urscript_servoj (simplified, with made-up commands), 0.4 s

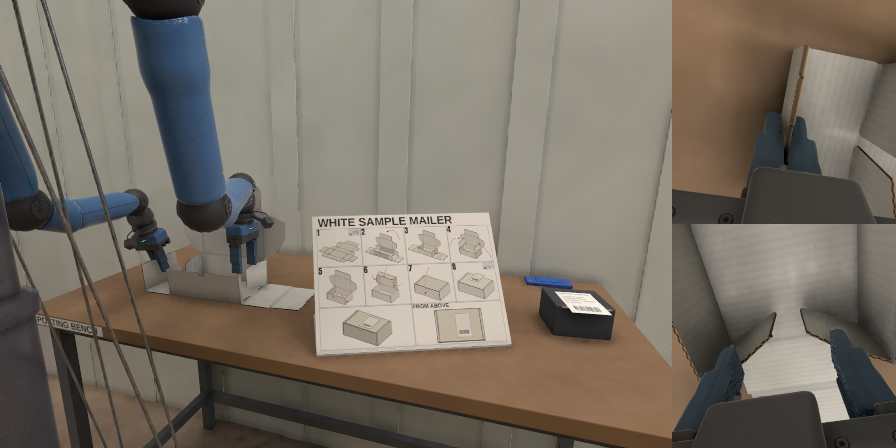R joints -15 12 85 0 -97 -72, 492 -104 939, -1 0 -100, 100 -6 -1, 72. L joints 1 5 84 7 -75 -5, 524 194 899, 25 -12 -96, -7 -99 11, 7. Torso joints 845. Base. Camera -478 -611 1296, 95 23 -22, 24 -97 -1
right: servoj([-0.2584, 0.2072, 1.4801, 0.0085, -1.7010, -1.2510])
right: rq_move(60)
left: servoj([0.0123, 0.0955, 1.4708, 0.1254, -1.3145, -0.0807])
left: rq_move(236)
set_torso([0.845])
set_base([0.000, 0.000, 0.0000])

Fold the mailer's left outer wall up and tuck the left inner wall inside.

right: servoj([-0.2567, 0.2088, 1.4601, 0.0097, -1.6879, -1.2537])
left: servoj([0.0257, 0.0963, 1.4706, 0.1286, -1.3183, -0.0944])
left: rq_move(255)
set_base([0.000, 0.000, -0.0002])
